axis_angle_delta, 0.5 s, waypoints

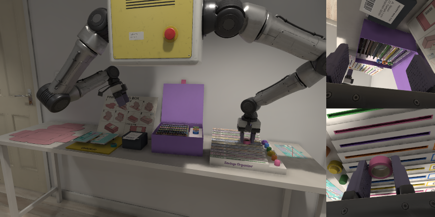R 280 -368 919, 7 1 -100, -1 100 1, 35. L 290 291 1073, 9 -38 -92, 97 24 0, 94. Base. Camera -679 -203 1253, 95 26 -20, 26 -96 0

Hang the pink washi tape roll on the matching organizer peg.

right position: -5.1 -11.3 -1.7; rotation: -0.24 0.15 -0.96 2.2; gripper: 3.0
left position: 0.0 0.0 0.0; rotation: 0.94 0.33 0.03 0.1
base: 0.0 0.0 0.0
